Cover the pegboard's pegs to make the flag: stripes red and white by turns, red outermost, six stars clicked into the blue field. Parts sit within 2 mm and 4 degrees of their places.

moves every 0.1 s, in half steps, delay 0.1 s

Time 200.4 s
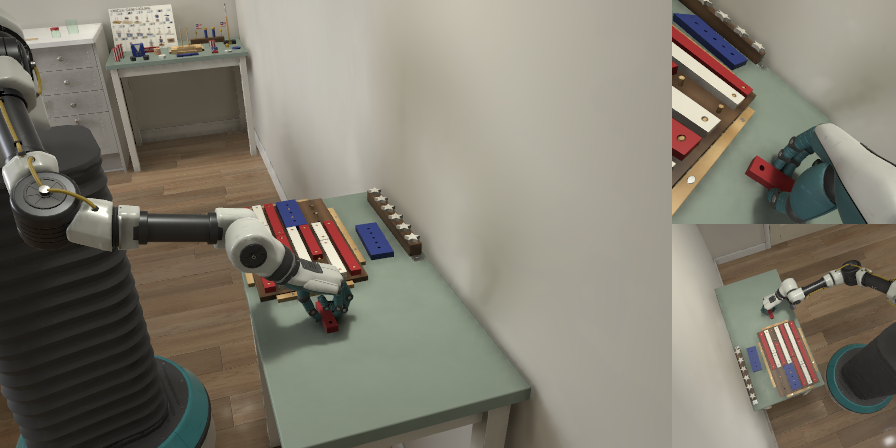C529 R487661450511599504595489530020t515529625i524564626m506564625r490540566l478539559e381595437

Rt502520494r500500497
Rr500500497l501500498
Rr500500497l501500498
Rl500500498
R498494502r500500497l500500498
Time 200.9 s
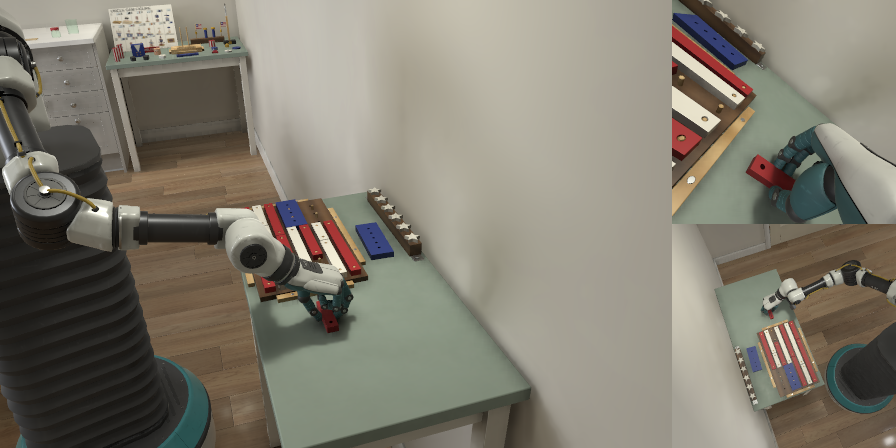C529 R487661450511599504595489530017t515531624i524563625m506563625r490540561l479539555e381595437

R498480502
R496464504r500501497l500501498
R497448516500500502500
R497444534500500504500
R495454565498500504500m500491497r500501499l500501499
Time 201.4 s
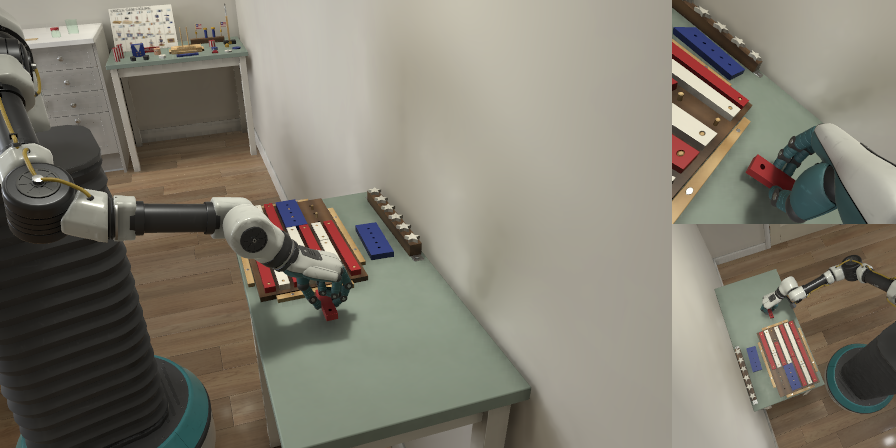C529 R487655452510599504595489530017t515531624i524563625m506563625r490540558l479540552e381590433

R493470591498500504500
R494484605498500504500
R496494605498502504500r499501499l500501499
R495500595498502506500
R496504579498500506500
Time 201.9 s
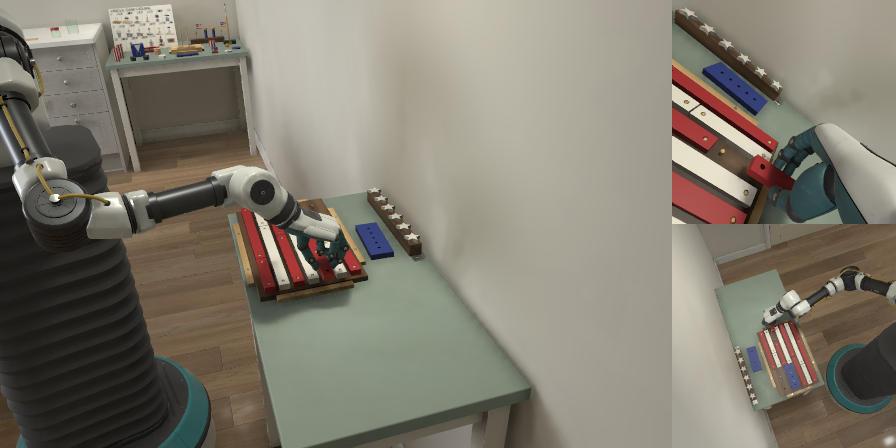C529 R485649477506600502596494529017t515531624i524563625m506563625r490542556l478542551e382600441

R496514556498500504500
R497522536498500502500
R497516516
hold
hold
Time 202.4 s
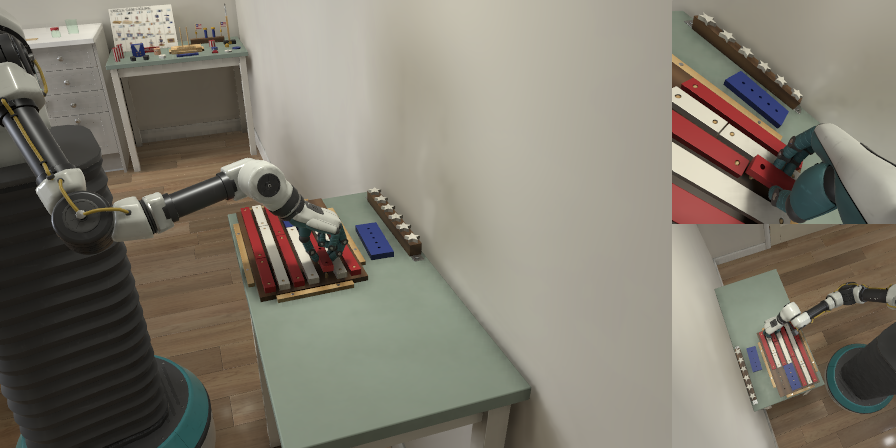C529 R485653487503600501596497529017t515531624i524563625m506563625r490542556l478542551e384611455

hold
hold
hold
R498496500
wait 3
R496500500
R496502498502500500500
R496504500
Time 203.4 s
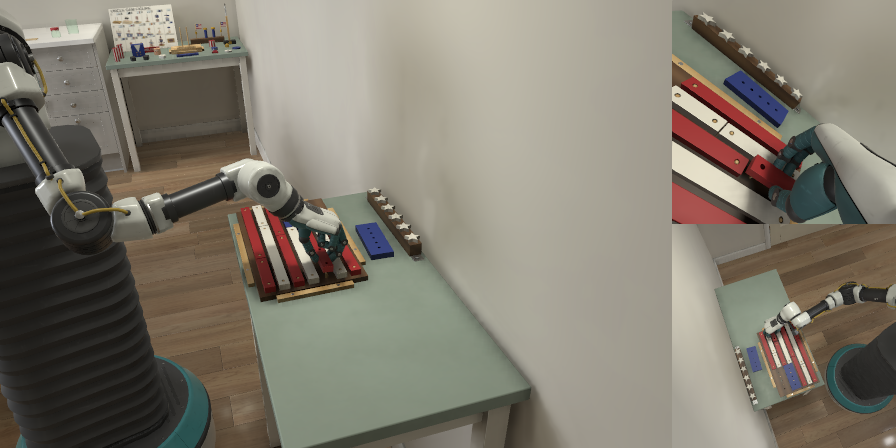C529 R485653487503600501596497529017t515531624i524563625m506563625r490542556l478542551e384611455

R498504500
R498504502
R498502502
R498502502
R498502500t501518494i498490496r500501500
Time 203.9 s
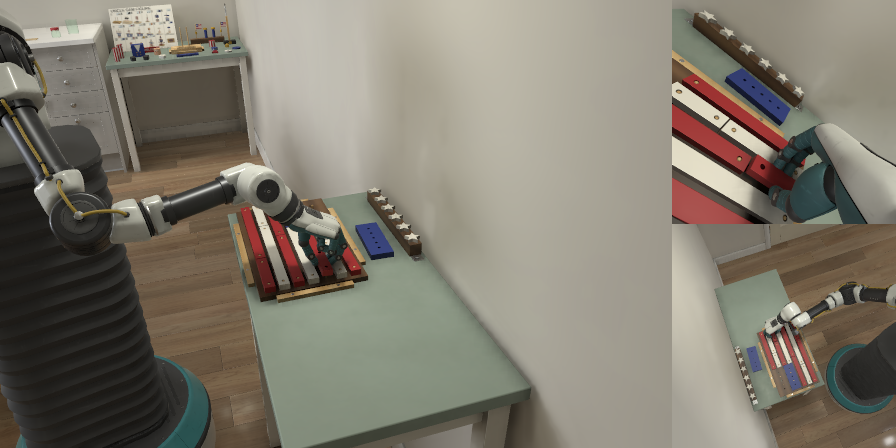C529 R484655487503600502596497529017t515531624i524563625m506563625r490542556l478542551e383612455

hold
hold
hold
Rt501509498i500495499m500495499
Rt501500500i501500500m500499500
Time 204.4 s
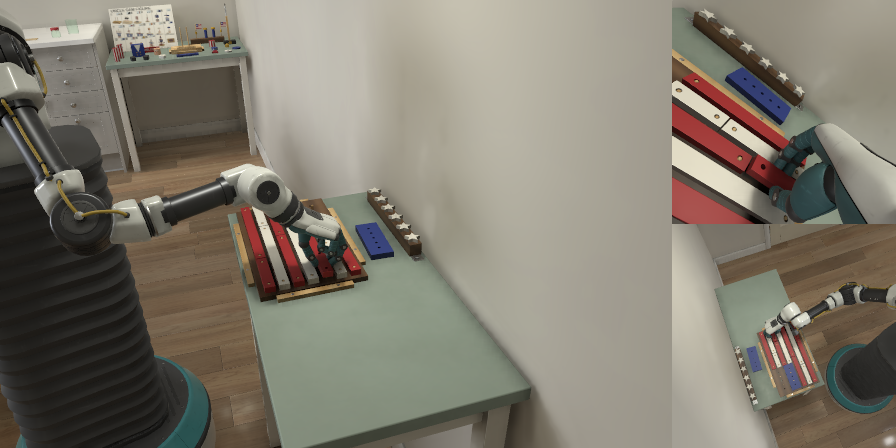C529 R484655487503600502596497529017t515532624i523563625m506563625r490543556l478542551e383612455

Rt500498500i500502500m500502500
Rt500497500i499503500m500503500
hold
Rm500501500
R498488502t500496501
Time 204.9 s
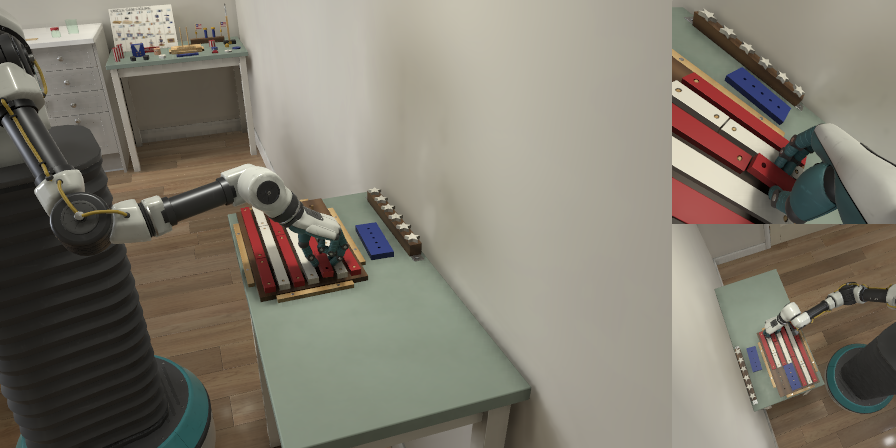C529 R485655487503600502596497529021t515531624i523567625m507566626r490543556l478542551e383612455

R498472502
R509462513t500484500i501511500m500512499r500499502l500499503
R527466532t500483500i501514500m500516500r500498506
R548478554500504500500i501513500r500500505l501498506
R566488573r500499503l500499503
